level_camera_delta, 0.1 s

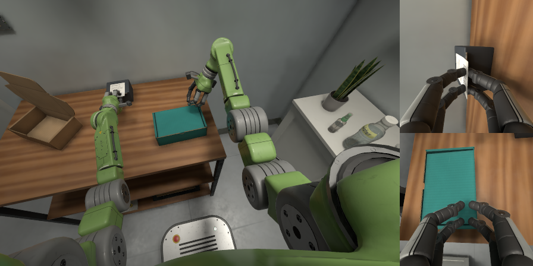R -33 551 541, -45 88 -15, -26 4 97, 6, tips 19 -10 146, 18 12 146, -18 10 146, -18 -12 146. L -431 590 619, -23 34 91, 9 94 -33, 0, tips 19 6 146, 18 -7 146, -18 -7 146, -18 6 146. Base. Head -12 56. Camera 1469, 0 83 55, 100 0 0

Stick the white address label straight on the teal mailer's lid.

R500500500500500500497t500500501i500499500m500499500r500501500 L500479495500500500500t500493497i500511495m500512495r500488495 B500500500
